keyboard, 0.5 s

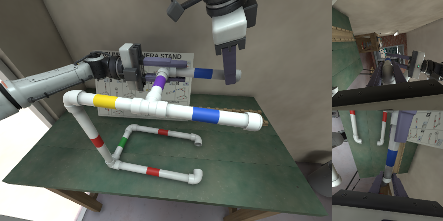R 171 174 322, 41 89 20, 15 -28 95, 32. L 45 180 349, 99 -1 -13, -1 -100 0, 33. Base. Head -10 44. Camera 535, 0 69 72, 100 0 0

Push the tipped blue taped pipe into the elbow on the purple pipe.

R> d4 f1 z22 L> a7 w2 x33
